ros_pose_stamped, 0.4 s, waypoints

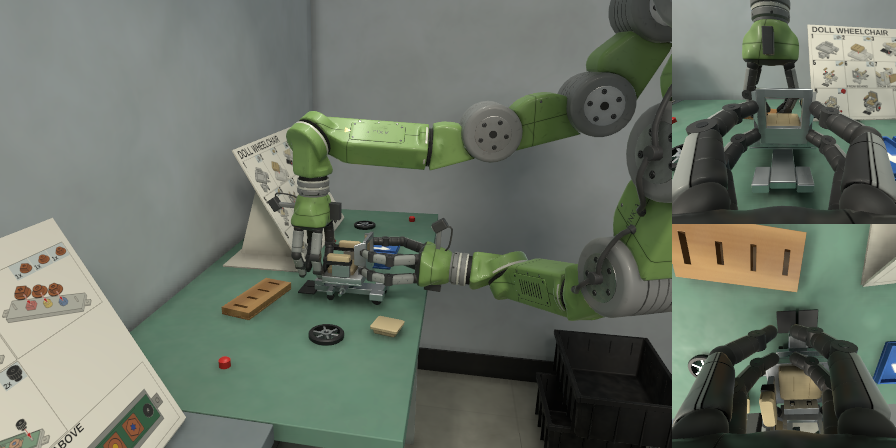R 620 -78 859, 1 0 -100, 4 -100 0, 13, tips 19 -14 147, 18 14 147, -18 14 147, -18 -14 147. L 513 -105 887, 100 3 4, 3 -100 -1, 55, tips 19 35 146, 18 -36 146, -18 -35 146, -18 34 146. Base. Camera 254 813 1245, 32 -90 -29, -94 -34 -1
right_pose: {position: {x: 0.6203, y: -0.0785, z: 0.8592}, orientation: {x: 1.000, y: 0.020, z: 0.005, w: 0.000}}
right_gripper: {position: 0.0127}
right_thumb: {thumb_x: 0.0185, thumb_y: -0.0145, thumb_z: 0.1467}
right_index: {index_x: 0.0184, index_y: 0.0142, index_z: 0.1467}
right_middle: {middle_x: -0.0184, middle_y: 0.0140, middle_z: 0.1465}
right_ring: {ring_x: -0.0184, ring_y: -0.0140, ring_z: 0.1465}
left_pose: {position: {x: 0.5127, y: -0.1049, z: 0.8869}, orientation: {x: -0.693, y: -0.010, z: -0.721, w: 0.014}}
left_gripper: {position: 0.0546}
left_thumb: {thumb_x: 0.0193, thumb_y: 0.0348, thumb_z: 0.1458}
left_index: {index_x: 0.0184, index_y: -0.0358, index_z: 0.1458}
left_middle: {middle_x: -0.0184, middle_y: -0.0345, middle_z: 0.1455}
left_ring: {ring_x: -0.0184, ring_y: 0.0343, ring_z: 0.1457}
base: {forward: 0.0000, left: 0.0000, turn_left: 0.000}

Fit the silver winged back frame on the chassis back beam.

right_pose: {position: {x: 0.6141, y: -0.0776, z: 0.8571}, orientation: {x: 1.000, y: 0.019, z: 0.000, w: 0.000}}
right_gripper: {position: 0.0131}
right_thumb: {thumb_x: 0.0185, thumb_y: -0.0141, thumb_z: 0.1470}
right_index: {index_x: 0.0184, index_y: 0.0145, index_z: 0.1468}
right_middle: {middle_x: -0.0184, middle_y: 0.0144, middle_z: 0.1465}
right_ring: {ring_x: -0.0184, ring_y: -0.0146, ring_z: 0.1467}
left_pose: {position: {x: 0.5229, y: -0.1034, z: 0.8863}, orientation: {x: -0.693, y: -0.010, z: -0.721, w: 0.014}}
left_gripper: {position: 0.0398}
left_thumb: {thumb_x: 0.0188, thumb_y: -0.0011, thumb_z: 0.1318}
left_index: {index_x: 0.0174, index_y: 0.0152, index_z: 0.1228}
left_middle: {middle_x: -0.0184, middle_y: 0.0145, middle_z: 0.1225}
left_ring: {ring_x: -0.0184, ring_y: -0.0147, ring_z: 0.1227}
base: {forward: -0.0001, left: 0.0001, turn_left: 0.000}
